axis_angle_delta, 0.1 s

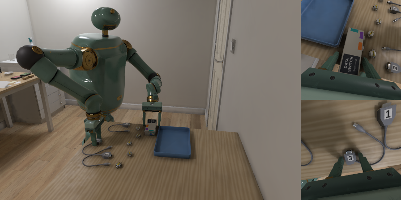R 244 -407 15, 1 -1 -100, 19 -98 1, 46. L 439 -168 19, 16 -60 -79, -97 -26 0, 72. Camera 787 -1128 559, -32 87 -36, 94 34 -1

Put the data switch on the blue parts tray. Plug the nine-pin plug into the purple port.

right position: 0.0 -0.1 0.0; rotation: -0.08 0.30 -0.95 0.1; gripper: 0.6
left position: -0.1 0.0 0.1; gripper: 3.2
